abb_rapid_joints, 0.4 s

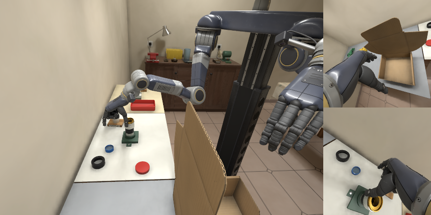R joints -28 38 40 78 -37 -73 21, 604 -234 901, 0 1 -100, 83 -56 0, 58, tips 24 -3 124, 15 97 126, 6 43 74, -10 40 66, -22 39 59. L joints 68 75 -52 109 66 -98 26, 465 323 1144, 0 0 -100, -100 0 0, 96, tips 15 12 123, 21 -106 124, 4 -106 125, -13 -107 122, -28 -104 102. Torso joints 627. Base. Camera 846 392 1342, -56 -68 -47, -79 61 5
T_ROB_R: MoveAbsJ [-28.4,38.2,40.1,78.3,-37.0,-72.8,20.9], vmax, fine, tool0;
T_ROB_R: g_MoveTo 58.0;
T_ROB_R: Set_thumb [24.1,-2.9,124.5];
T_ROB_R: Set_index [15.0,97.0,125.7];
T_ROB_R: Set_middle [6.5,43.2,74.3];
T_ROB_R: Set_ring [-9.8,40.0,65.9];
T_ROB_R: Set_little [-21.6,39.4,59.2];
T_ROB_L: MoveAbsJ [68.1,75.0,-51.8,109.3,66.3,-98.1,25.9], vmax, fine, tool0;
T_ROB_L: g_MoveTo 96.0;
T_ROB_L: Set_thumb [15.1,12.0,123.1];
T_ROB_L: Set_index [21.1,-105.7,124.2];
T_ROB_L: Set_middle [4.0,-106.2,125.3];
T_ROB_L: Set_ring [-12.5,-106.9,121.5];
T_ROB_L: Set_little [-28.1,-104.4,102.2];
Set_torso [626.7];
Set_base [0.0,0.0,0.0];

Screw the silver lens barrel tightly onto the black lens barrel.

T_ROB_R: MoveAbsJ [-27.5,36.2,42.7,81.6,-34.8,-72.4,16.4], vmax, fine, tool0;
T_ROB_R: g_MoveTo 55.0;
T_ROB_R: Set_thumb [9.8,-0.3,124.2];
T_ROB_R: Set_index [15.4,96.3,125.6];
T_ROB_R: Set_middle [6.5,43.2,74.4];
T_ROB_R: Set_ring [-9.9,40.0,66.1];
T_ROB_R: Set_little [-21.4,39.4,59.2];
T_ROB_L: MoveAbsJ [68.5,74.7,-51.9,109.6,66.3,-98.1,25.8], vmax, fine, tool0;
Set_torso [628.1];
Set_base [0.1,-0.2,-0.1];
